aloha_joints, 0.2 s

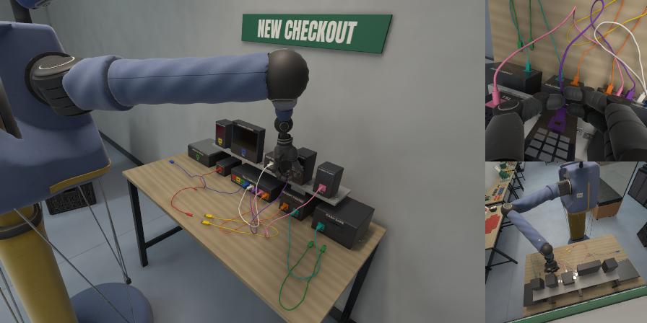R joints 108 59 -125 99 -71 -6 31, 759 -559 208, 10 -17 -98, -11 98 -18, 0, tips 0 -14 159, 15 4 160, -15 12 161. Torso joints 828. Base. Camera -145 -1050 787, 68 58 -45, 67 -74 6
[1.885, 1.034, -2.179, 1.726, -1.239, -0.103, 0.537, 0.00, 0.000, -0.014, 0.159, 0.015, 0.004, 0.160, -0.015, 0.012, 0.161, 0.828, 0.000, 0.000, 0.000]

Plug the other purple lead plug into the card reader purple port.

[1.876, 1.027, -2.177, 1.711, -1.231, -0.100, 0.527, 0.00, 0.000, -0.011, 0.158, 0.015, 0.002, 0.159, -0.015, 0.009, 0.159, 0.828, 0.000, 0.000, 0.000]
